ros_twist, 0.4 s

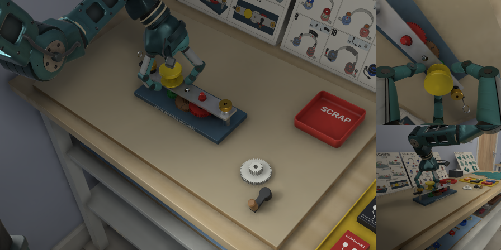R 454 -220 76, 0 -1 -100, 24 97 -1, 60, tips 0 -38 144, 33 19 144, -33 19 144. Base. Camera -441 -454 894, 67 16 -72, 13 -99 -9

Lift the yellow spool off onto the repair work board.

twist: {linear: {x: 0.000, y: 0.000, z: 0.000}, angular: {x: 0.00, y: 0.00, z: 0.00}}
gripper: {position: 0.032}
thumb: {thumb_x: 0.000, thumb_y: 0.029, thumb_z: -0.020}
index: {index_x: -0.032, index_y: -0.021, index_z: -0.019}
middle: {middle_x: 0.035, middle_y: -0.021, middle_z: -0.019}
cmd_vel: {linear: {x: 0.000, y: 0.000}, angular: {z: 0.000}}
